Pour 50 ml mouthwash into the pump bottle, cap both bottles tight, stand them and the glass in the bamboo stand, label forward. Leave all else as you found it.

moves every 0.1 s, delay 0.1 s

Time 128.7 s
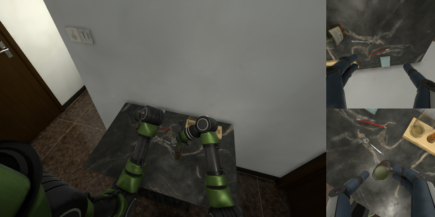C547 R520675354489594532594500533052t500465645i512534647m488534647e549653261 L476661374509593536412490547103t500561645i512441647m488441647e456657279

Rt500505500i500495500m500494499
R500503499t500505500i500495500m500494499
Rt500505500i500495500m500494500
Rt500505500i500495500
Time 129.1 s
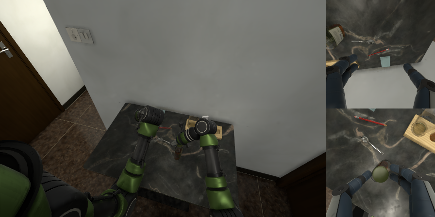C547 R521680354489594532594500533040t500471645i512529647m488528646e550654260 L476661374509593536412490547103t500561645i512441647m488441647e456657279

Rt500505500i500495500m500496500
Rt500505500i500495500m500495500
Rt500499500i500495500m500495500
Rt500499500i500495500m500499500
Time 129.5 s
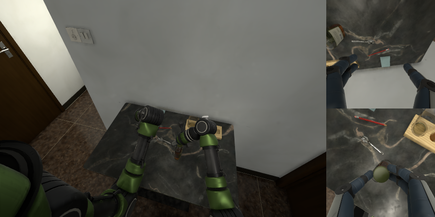C547 R521680354489594532594500533029t500477646i512522647m488523647e550654260 L476661374509593536412490547103t500561645i512441647m488441647e456657279

Ri500495500
Rt500502500i500499500m500498500
Rt500515495i500491496m500488496
R500498499t500522491i500486494m500483494
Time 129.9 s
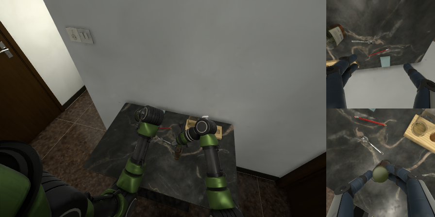C547 R521680354489594532594500533029t500475646i512520647m488522647e550654260 L476661374509593536412490547103t500561645i512441647m488441647e456657279

R500493499t500523490i500483493m500481493
R502485500500501500500t500523490i500482493m500480493
R510477504500505500500t500523490i500481493m500479492
R522472510499511499500
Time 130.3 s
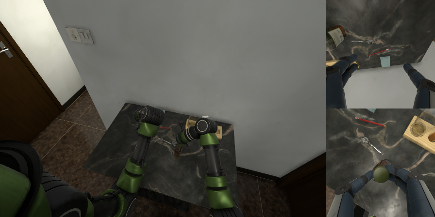C547 R521677355489594532595500532025t500478644i512519646m488521647e550653260 L476661374509593536412490547103t500561645i512441647m488441647e456657279

R538477518498519498500t500526488i500478491m500476490
R552484525497526497500t500529486i500476490m500474489
R560491529497530497500t500531485i500474489m500472488
R563493530497532497500
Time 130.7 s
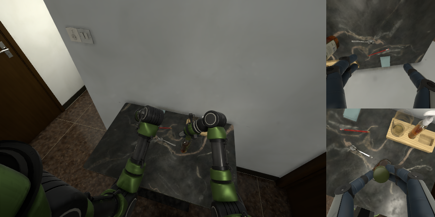C547 R532671360497595531599498514025t500479644i512519646m488521647e552651265 L476661374509593536412490547103t500561645i512441647m488441647e456657279

R563494530498532497500t500530485
R563493530498532497500
R563494531498532497500
R563495532498533496500
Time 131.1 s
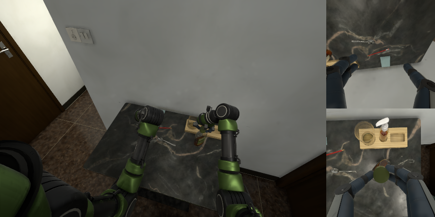C547 R554669371511596526597495476024t500479644i512519646m488521647e557647272 L475661374509593536412490547103t500561645i512441647m488441647e456657279

R562496534499534496500
R559497537499535495500
R552500543501536497500
R544503547502535499500
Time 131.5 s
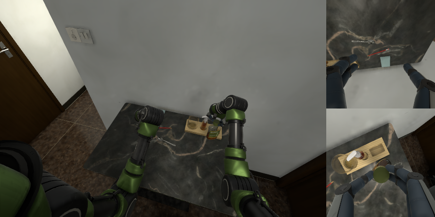C547 R579668384525596514576490436024t500479644i512519646m488521647e562640282 L475661374509593536412490547103t500561645i512441647m488441647e456657279

R530505543503530502500
R518504534504522504500
R507503519503513503500
hold
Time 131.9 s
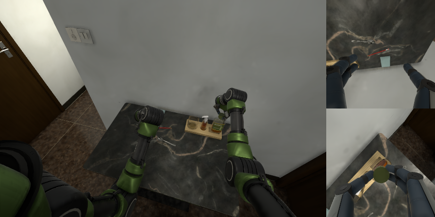C547 R590670398526596507550493414024t500479644i512519646m488521647e566629293 L475661373509593536412490547103t500561645i512441647m488441647e456657278

hold
hold
hold
hold
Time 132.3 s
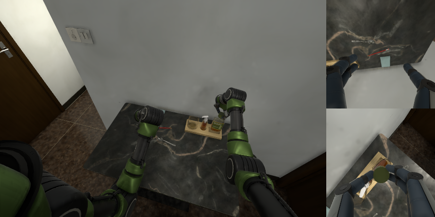C547 R590670399526596508548494412024t500479644i512519646m488521647e566628295 L475661373509593536412490547103t500561645i512441647m488441647e456657278

hold
hold
R499498499
hold
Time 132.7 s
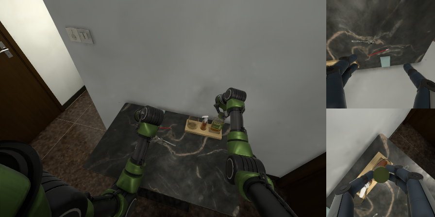C547 R590670399526596508548494412024t500479644i512519646m488521647e566628295 L475661373509593536412490547103t500561645i512441647m488441647e456657278

hold
R499502499501499500500
R499505499
R499510499501498500500
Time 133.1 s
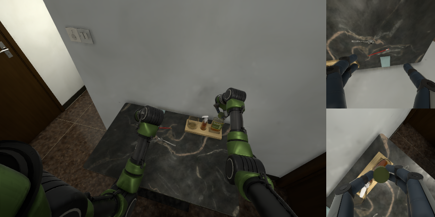C547 R590670399526596508548495413024t500479644i512519646m488521647e566628295 L475661373509593536412490547103t500561645i512441647m488441647e456657278

R499514499501498499500
R499516499
R499515499
R500511499
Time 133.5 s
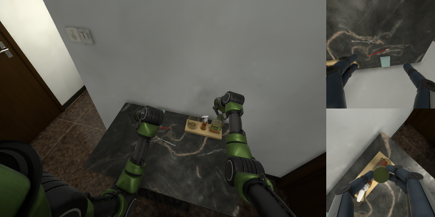C547 R589676399526596510550495413024t500479644i512519646m488521647e566629294 L475661373509593536412490547103t500561645i512441647m488441647e456657278

R500506499
hold
R500500499501500500500
hold
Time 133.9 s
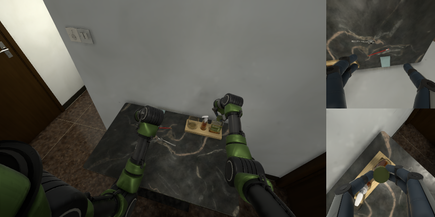C547 R589678399526596510550495414024t500479644i512519646m488521647e566629294 L475661373509593536412490547103t500561645i512441647m488441647e456657278

Rt500529486i500474488m500472487
hold
Rt500523491i500480492m500478491
Rt500508498i500493498m500492498
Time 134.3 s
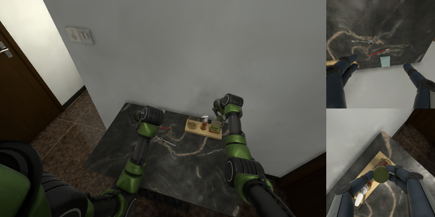C547 R589678399526596510550496413024t500479644i512519646m488521646e566629293 L475661374509593536412490547103t500561645i512441647m488441647e456657278

Rt500499500i500501500m500501500
R499500498500501500500t500498500i500502500m500502500
Rt500498500i500503500m500503500
Rt500497500i500504500m500504500
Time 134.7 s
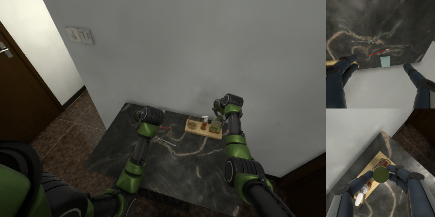C547 R589678399526596510549496413029t500476645i512521646m488523647e566629294 L475661374509593536412490547103t500561645i512441647m488441647e456657278

Rt500487500i500515500m500514500
R500499499i500515500
R500498499t500491501i500511500m500509500
R500492499500499500500i500504500
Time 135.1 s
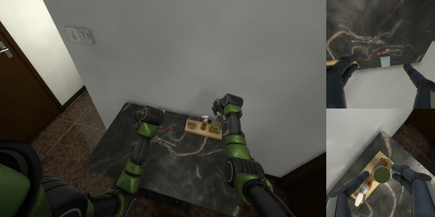C547 R589679399526596510549496413053t500465645i512534647m488535647e566630293 L475661374509593536412490547103t500561645i512441647m488441647e456657278

R500485497
R499473489502496501500
R499464477504493502500
R499466458505489502500
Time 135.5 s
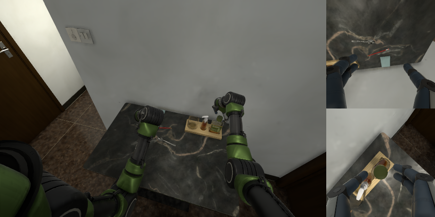C547 R589673397525596512552497414057t500462646i512536647m488536647e566630292 L475661373509593536412490547103t500561645i512441647m488441647e456657278

R501473442505486502500
R502482431505484501500
R503487427505483501500
R503491426504484501500
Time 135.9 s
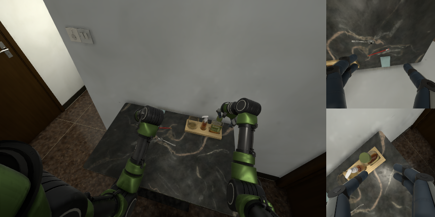C547 R589664379521595523565504424057t500462646i512536647m488536647e567642278 L475661374509593536412490547103t500561645i512441647m488441647e456657279

R503493426504484500500
R503494427504485500500
R502495430504485500500
R502496443503488500500
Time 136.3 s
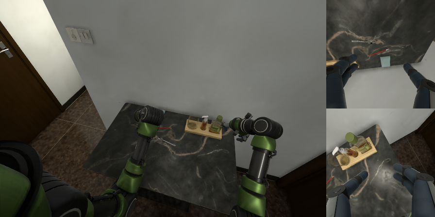C547 R590661354516593532578508438057t500463646i512536647m488536647e566653259 L475661374509593536412490547103t500561645i512441647m488441647e456657279

R501497459501492500500
R501498477500496500500
L500500500
hold
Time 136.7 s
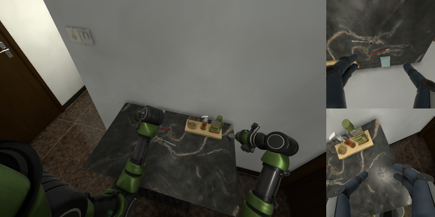C547 R590660341513593536584509446057t500463646i512536647m488536647e564657248 L476661374509593536412490547103t500561645i512441647m488441647e456657279

hold
hold
hold
hold
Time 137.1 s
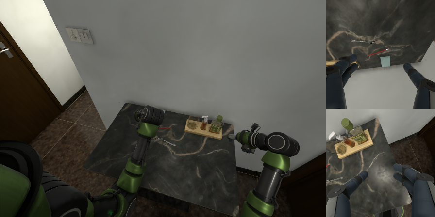C547 R590660341513593535584509446057t500463646i512536647m488536647e564657247 L476661374509593536412490547103t500561645i512441647m488441647e456657279

hold
hold
hold
hold
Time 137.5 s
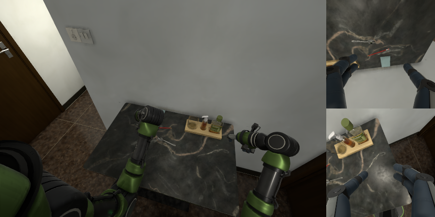C547 R590660341513593535584509446057t500463646i512536647m488536647e564657247 L476661374509593536412490547103t500561645i512441647m488441647e456657279

hold
hold
hold
hold
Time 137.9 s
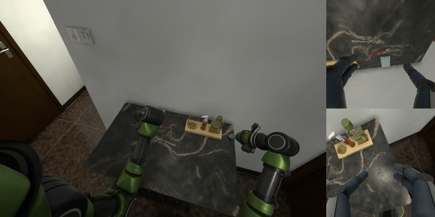C547 R590660341513593535584509446057t500463646i512536647m488536647e564657248 L476661374509593536412490547103t500561645i512441647m488441647e456657279

hold
hold
hold
hold
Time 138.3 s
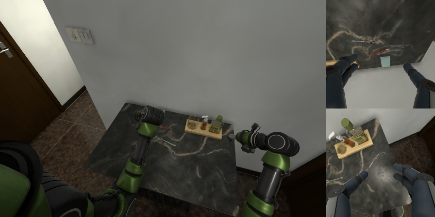C547 R590660341513593535584509446057t500463646i512536647m488536647e564657248 L476661374509593536412490547103t500561645i512441647m488441647e456657279

done
